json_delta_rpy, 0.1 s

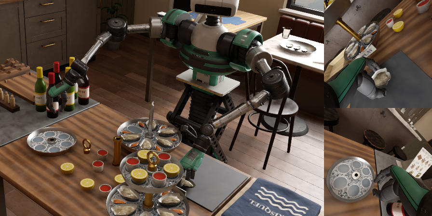R 659 -370 137, -1 0 -100, 87 -50 -1, 16, tips 15 31 124, 24 62 125, 7 62 125, -10 40 66, -21 39 60. L 551 275 34, 0 1 -100, -100 2 0, 59, tips 15 -9 124, 24 -83 125, 6 -84 125, -10 -40 66, -21 -39 60. Base. Camera 1738 945 1061, -73 -50 -46, -60 79 9

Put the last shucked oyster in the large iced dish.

{"left": {"grip": 0.53, "thumb": {"thumb_x": 0.1, "thumb_y": -1.6, "thumb_z": 0.0}, "index": {"index_x": 0.0, "index_y": 2.4, "index_z": 0.0}, "middle": {"middle_x": 0.0, "middle_y": 2.4, "middle_z": 0.0}}}
